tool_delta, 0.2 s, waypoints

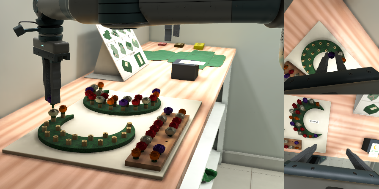R 124 215 1563, 0 100 0, 29 0 96, 128. L -240 344 1120, 1 100 0, -63 1 78, 27. Base. Camera 1317, 1 28 96, 100 -4 0

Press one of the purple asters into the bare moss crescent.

R500500500 L510518501499501498473 B500500500
